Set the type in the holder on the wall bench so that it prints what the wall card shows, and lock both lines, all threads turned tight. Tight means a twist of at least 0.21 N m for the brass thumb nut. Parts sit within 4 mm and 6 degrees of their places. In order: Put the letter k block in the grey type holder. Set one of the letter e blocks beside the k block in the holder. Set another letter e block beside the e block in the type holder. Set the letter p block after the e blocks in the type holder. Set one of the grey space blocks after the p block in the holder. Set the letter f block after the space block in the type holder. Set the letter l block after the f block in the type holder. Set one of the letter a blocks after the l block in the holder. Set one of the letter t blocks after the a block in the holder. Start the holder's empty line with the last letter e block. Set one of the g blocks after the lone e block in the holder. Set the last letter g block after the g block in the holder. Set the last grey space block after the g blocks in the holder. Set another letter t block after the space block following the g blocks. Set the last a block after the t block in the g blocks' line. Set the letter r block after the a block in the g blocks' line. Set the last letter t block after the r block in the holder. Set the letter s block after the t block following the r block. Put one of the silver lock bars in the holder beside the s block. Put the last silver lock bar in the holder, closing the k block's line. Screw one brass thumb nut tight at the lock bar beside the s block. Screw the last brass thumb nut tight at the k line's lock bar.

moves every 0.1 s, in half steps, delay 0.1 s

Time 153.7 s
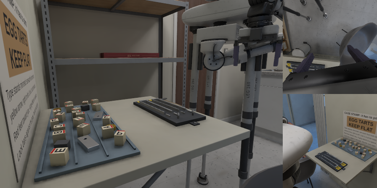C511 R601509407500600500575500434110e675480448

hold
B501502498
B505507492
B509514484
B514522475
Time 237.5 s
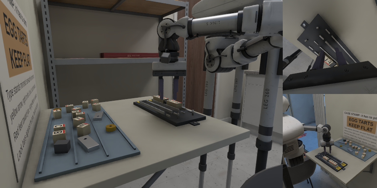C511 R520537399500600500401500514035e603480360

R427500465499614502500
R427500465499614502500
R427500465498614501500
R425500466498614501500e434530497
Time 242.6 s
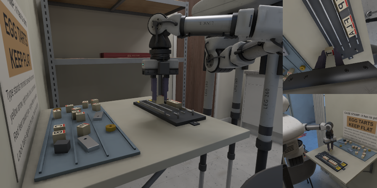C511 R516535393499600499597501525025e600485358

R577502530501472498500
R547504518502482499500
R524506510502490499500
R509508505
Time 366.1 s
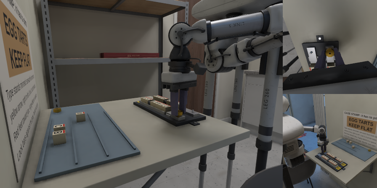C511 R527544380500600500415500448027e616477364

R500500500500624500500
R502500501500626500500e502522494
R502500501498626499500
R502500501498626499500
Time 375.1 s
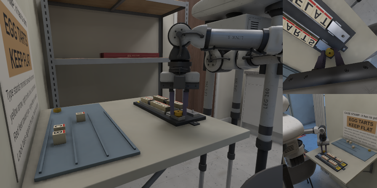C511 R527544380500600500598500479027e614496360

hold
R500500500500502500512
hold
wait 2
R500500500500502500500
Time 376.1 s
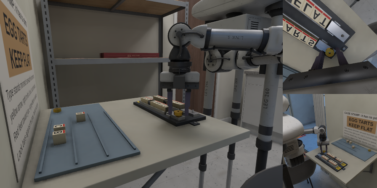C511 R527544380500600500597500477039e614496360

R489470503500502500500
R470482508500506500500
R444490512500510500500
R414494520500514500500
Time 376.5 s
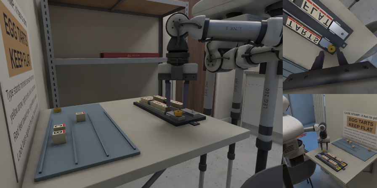C511 R524538380500600500597500475039e611492359

R392498525500516500500
R378500530500520500500
R374500530500520500500
R374500530499520502500
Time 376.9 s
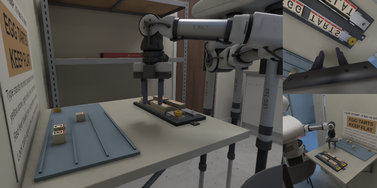C511 R504537385500600500593500464039e588490357

R374498528499520502500
R374500528499522502500
R374500530499522502500
R374500530499520502500
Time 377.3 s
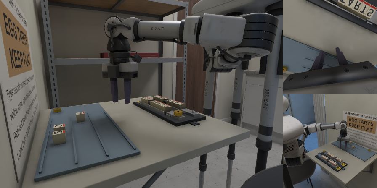C511 R478537391501600500587500451039e562489361

R374500528499520502500
R372500528499520502500
R372500528499520502500
R374500528499520502500
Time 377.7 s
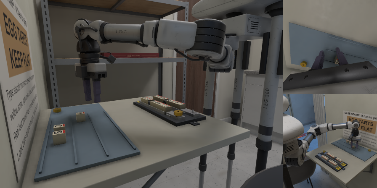C511 R452537397501600500579500439039e538489372

R374500528499520502500
R385504526499518502500
R408510520499516502500
R438514512499510504500
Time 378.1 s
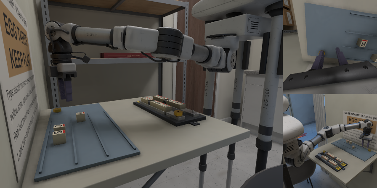C511 R427537403501600501570500429039e515489393

R465510504499506504500
R485508500
R494508498
R498508499
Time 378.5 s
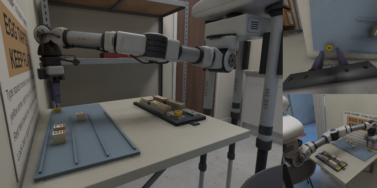C511 R419539405500600501566500425039e508491404

hold
hold
hold
R501512502
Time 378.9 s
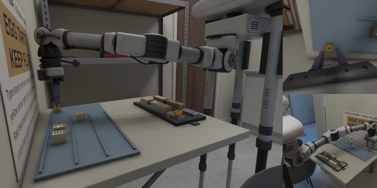C511 R418540405500600500566501425039e508491404

R503524503
R503532503
R500530500
R500524500498500499500
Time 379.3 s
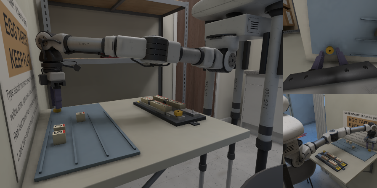C511 R419545405500600500566500425039e509493402

R501516498
R500508500
hold
hold
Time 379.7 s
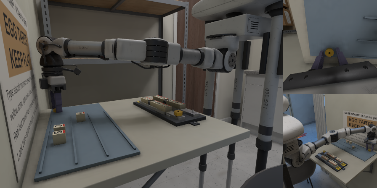C511 R419548405500600500566500425039e509495402

R500500500500500500481
hold
hold
hold
hold
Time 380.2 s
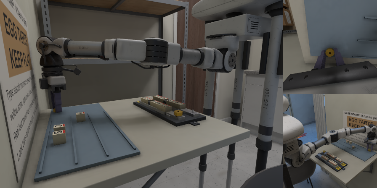C511 R419548405500600500566500425028e509495402

hold
hold
R500500500500500500490
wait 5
R500470500
R502444499
R506442500500494500500
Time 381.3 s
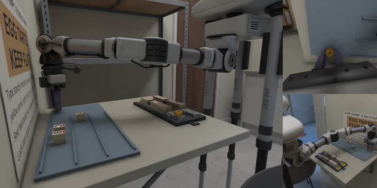C511 R419544405500600500566500425027e509494402

R515466498501484498500
R531484495501462498500
R553490491500438500500
R575492487502412501500
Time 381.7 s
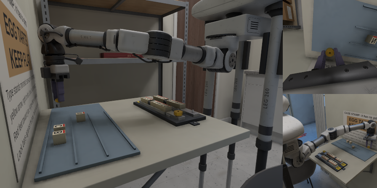C511 R423538405500600499579499439027e511490400

R590496486502396501500
R596500486502388499500
R598502486502388499500e582498425
R596500486502388499500
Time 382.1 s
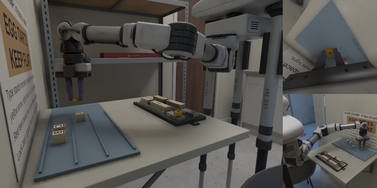C511 R441537402500600500600501507027e526488381

R596500486501386498500
R596500486501386498500
R596500486501386498500
R596500486502386499500
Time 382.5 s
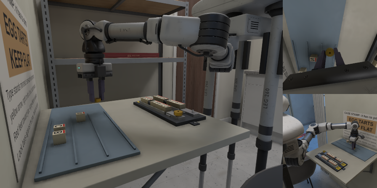C511 R461537399500600499565501576027e543486369

R596500486502386499500
R596500486500388500500
R596500486500388500500
R596500486500386500500
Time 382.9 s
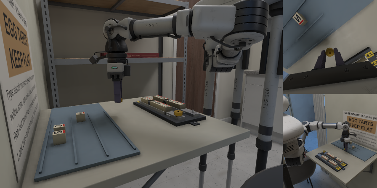C511 R480537396500600499491501600027e561481362

R596500486502386499500
R596500486502388499500
R596500486502388499500e602478502
R596498486500386500500e601504499
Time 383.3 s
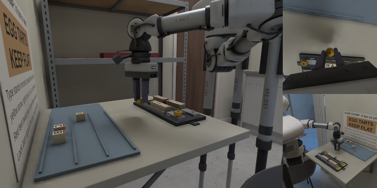C511 R500537393500600500422500563027e582474361

R596498486500386500500e603502506
R595500485501388498500e604492515
R596500486501388498500e605502520
R595500485501388498500e604502528
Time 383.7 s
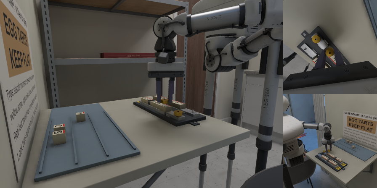C511 R520537390500600500401500488027e603473362

R593502484500390500500e606486543
R577506488500408500500e589480544
R559510493500432500500e564484536
R533510493501458498500
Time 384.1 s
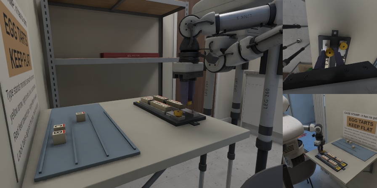C511 R537538388500600500432499426027e624472370

R518510495501478498500
R507508498
R502506501500498500500
R500506500
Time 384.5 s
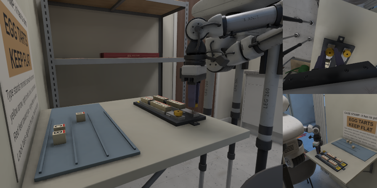C511 R541540387500600500444500417027e629470373

hold
hold
hold
R498502499
R498506499
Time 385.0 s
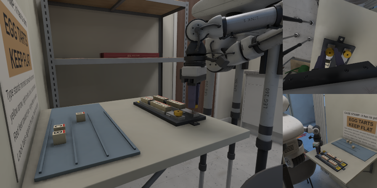C511 R541540387500600500444500417027e629470373

R498508499
R498508499
R498508499499498502500
R500506500
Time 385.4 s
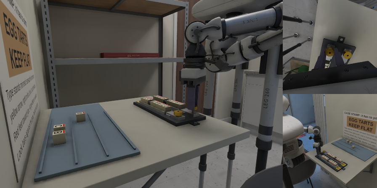C511 R540542387500600500444500417027e628471372

R500508500
R500508500
hold
R500500500
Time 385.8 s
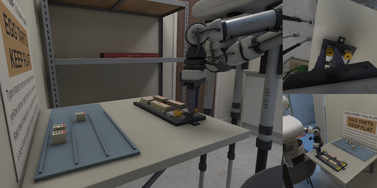C511 R541543387500600500445499417027e629471372

hold
hold
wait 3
R499500502501530498500
R499500502502562499500
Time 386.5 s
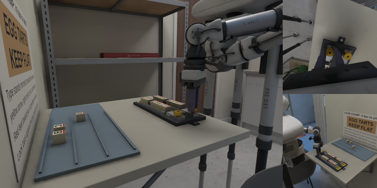C511 R541543387500600500444500417027e629471372

R499500502502592501500
R499500502502612501500
R501500502500622500500e498548485
R501500502500624500500
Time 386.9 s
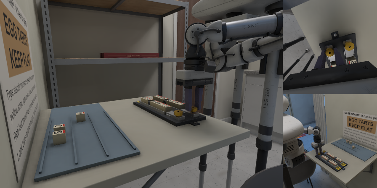C511 R541543387500600500404500471027e629477370

R502500501500624500500
R502500501500624500500
R502500501500624500500e499548489
R502500501500624500500
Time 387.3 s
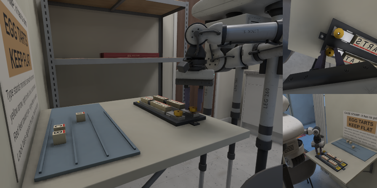C511 R541543387500600500416500554027e629486367

R502500501500624500500
R502500501500624500500
R502500501500624500500
R502500499500624500500e500508500
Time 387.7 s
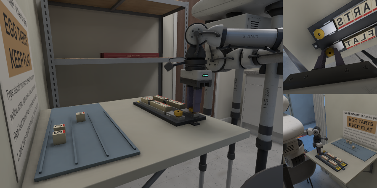C511 R541543387500600500488500599027e628495366

R502500499500624500500e499498502
R502500499500622500500
R502500499500622500500e498498501
R501500498498624499500e500492500
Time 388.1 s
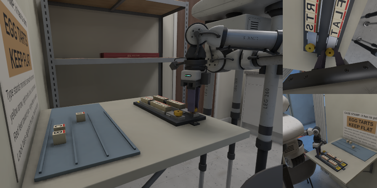C511 R541543387500600501568500573027e628497365

R501500498498624499500
R501500498500624500500e500500500
R501500498500622500500e501486502
R501500498498622499500
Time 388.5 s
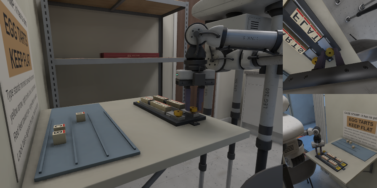C511 R541543387500600501600500495027e627497365

R501500498498624499500e499506498
R500500500500624500500e500494500
R500498500500622500500
R500498500500620500500
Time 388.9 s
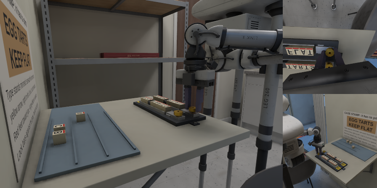C511 R541543387500600501560500420027e627496365

R500498500500604500500
R500496500499582502500
R500496500499546502500
R500496500500518500500
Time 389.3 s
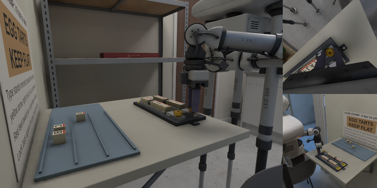C511 R541543387500600500497500400027e626501364

hold
hold
R500500500
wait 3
R500500500500500500510
R500500500500500500508
hold
hold
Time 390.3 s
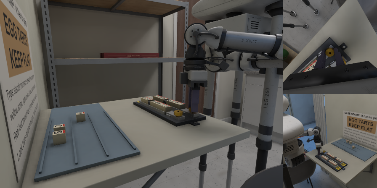C511 R541543387500600500494500400027e626502364

hold
hold
R500500500500498500500
R500500500500476500500
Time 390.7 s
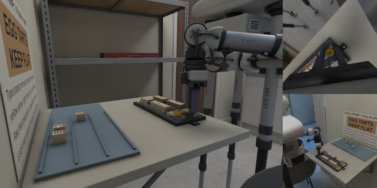C511 R541543387500600500494500400035e626502364

R502500501500448500500
R502500501500416500500
R500500500500392500500
R500500500500380500500
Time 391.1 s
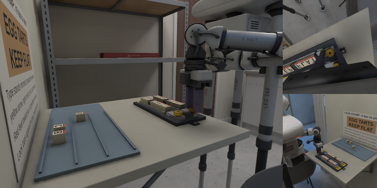C511 R541543387500600500537500407035e627499365

R500500500500376500500
R500500500500376500500
R500500500500376500500
R500500500500378500500
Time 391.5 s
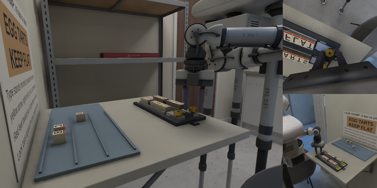C511 R541543387500600500595500468035e628492366

R500500500500378500500
R500500500500376500500
R500498500500376500500
R500498500500376500500
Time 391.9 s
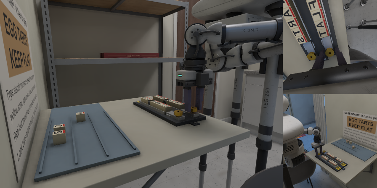C511 R541543387501600500585499552035e628484368

R500500500500376500500
R500500500500378500500
R500500500499378502500e503480509
R500500500499376502500e503492505
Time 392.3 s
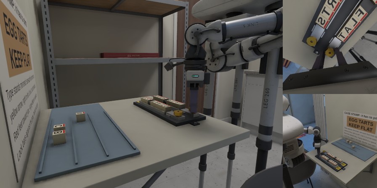C511 R541543387501600501515499599035e628475370

R500500500500376500500e501496502
R500500500500376500500e498502499
R500500500500378500500
R500500500500378500500e501504498
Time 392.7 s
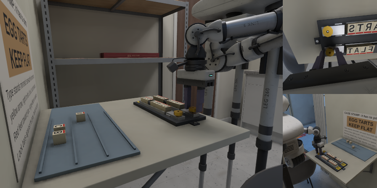C511 R541543387500600500433500575035e629474371

R500500500500376500500
R500500500500376500500e499508498
R500500500501376498500e498498499
R500500500500378500500e502516494
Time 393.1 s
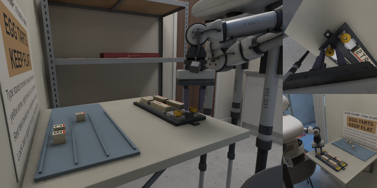C511 R541543387500600500400500497035e629473371

R500500500500378500486e500500500
R500500500500392500500
R500500500501412498500
R500500500500448500500
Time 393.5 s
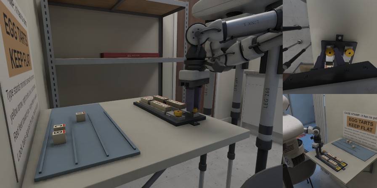C511 R541543387500600500433500426027e629472371

R500500500500484500500
R500500500500522500500
R500500500500552500492e501528490
R500500500500584500500
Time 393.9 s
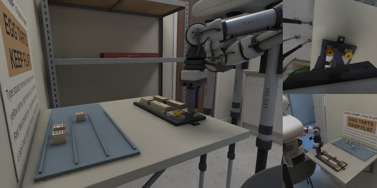C511 R541543387500600500436500423027e629470372

R500500500500608500500
R500500500500620500500
R500500500500624500500
R500500500500626500500e500550485
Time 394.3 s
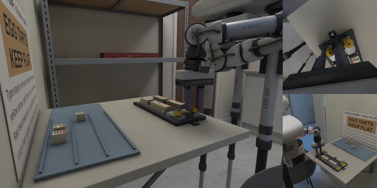C511 R541543387500600500401501488027e629478369

R500500500500626500500
R500500500500626500500
R502500501500626500500
R502500501502626501500
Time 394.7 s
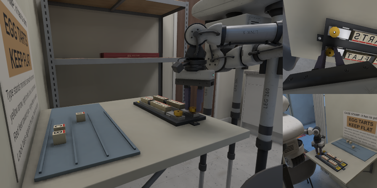C511 R541543387500600500428500570027e628487367

R502500501502624501500
R502500501500624500500
R500500500500626500500
R500500500500626500500e498502499
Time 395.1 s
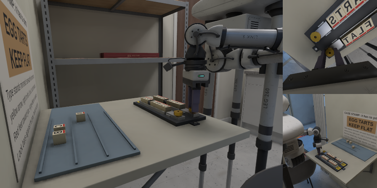C511 R541543387500600500509500600027e628495365

R502500501500626500500
R502500501500626500500
R502500501500626500500e499496502
R502500501500626500500e501488502
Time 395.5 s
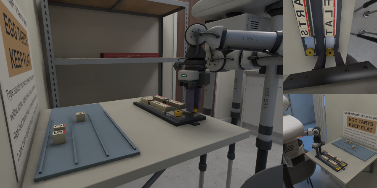C511 R541543387500600500583500556027e627498365

R500500500500626500500
R500500500500626500500e502496501
R500500500500624500500e504490501
R502500501500624500500
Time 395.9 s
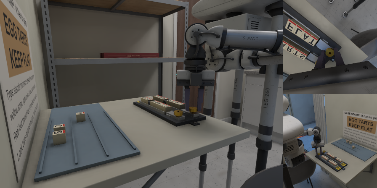C511 R541543387500600501596500471027e627497365

R502500501500626500500e500502500
R500500500500626500500e500494500
R500500500500624500510
R500500500500610500508
